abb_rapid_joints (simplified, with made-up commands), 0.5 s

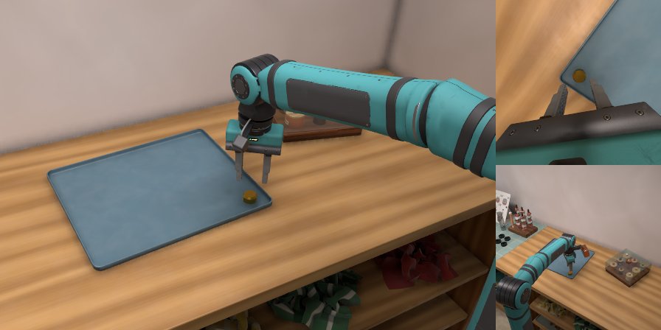R joints -33 -4 109 0 75 48, 520 302 76, 0 0 -100, 25 97 0, 43. Base. Camera -353 460 748, 80 -13 -59, -13 -99 4
MoveAbsJ [-33.4,-3.9,108.6,-0.1,75.1,47.7], v10, fine, tool0;
g_MoveTo 43.1;
Set_base [0.0,0.0,0.0];

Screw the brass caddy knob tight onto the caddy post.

MoveAbsJ [-33.5,-3.4,110.4,-0.1,72.8,47.5], v20, fine, tool0;
Set_base [-0.1,0.0,0.0];
